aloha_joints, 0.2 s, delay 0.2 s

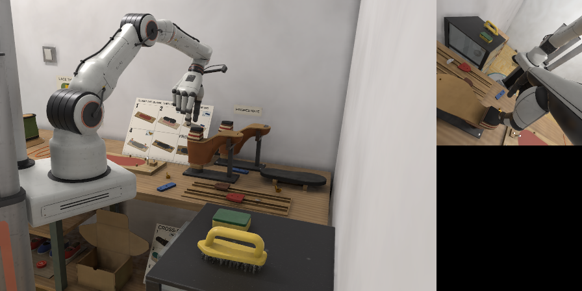R joints -19 44 62 -60 141 116, 597 147 251, 0 1 -100, -88 -48 -1, 29, tips 22 31 177, 22 101 178, 9 62 105, -14 57 94, -31 55 84. Torso joints 579. Base. Camera -328 -963 577, 67 69 -29, 72 -69 5
[-0.337, 0.775, 1.087, -1.049, 2.461, 2.016, 0.21, 0.022, 0.031, 0.177, 0.022, 0.101, 0.178, 0.009, 0.062, 0.105, -0.014, 0.057, 0.094, -0.031, 0.055, 0.084, 0.579, 0.000, 0.000, 0.000]

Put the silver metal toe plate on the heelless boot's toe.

[-0.337, 0.775, 1.088, -1.051, 2.463, 2.015, 0.43, 0.021, 0.005, 0.178, 0.021, 0.130, 0.180, 0.009, 0.061, 0.105, -0.014, 0.057, 0.094, -0.030, 0.055, 0.084, 0.579, 0.000, 0.000, 0.000]
